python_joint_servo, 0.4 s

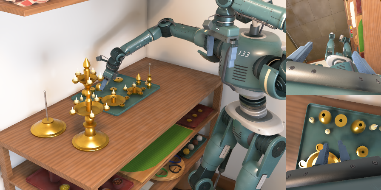R joints 95 77 -119 80 -104 49 47, 485 -590 67, 34 -24 -91, -58 -82 0, 26. L joints 154 38 -110 104 -38 101 -118, 316 156 469, 0 0 -100, 0 -100 0, 110. Torso joints 450. Base. Camera 1093 1114 921, -40 -80 -45, -90 44 2
right.servo_j([1.657, 1.342, -2.071, 1.394, -1.813, 0.847, 0.826])
right.gripper.move(0.026)
left.servo_j([2.693, 0.669, -1.922, 1.810, -0.659, 1.769, -2.065])
left.gripper.move(0.110)
torso.move(0.450)
base.move(0.000, 0.000, 0.000)

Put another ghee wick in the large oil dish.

right.servo_j([1.623, 1.163, -2.090, 1.103, -1.591, 0.795, 0.615])
left.servo_j([2.695, 0.666, -1.920, 1.798, -0.655, 1.778, -2.068])
torso.move(0.446)
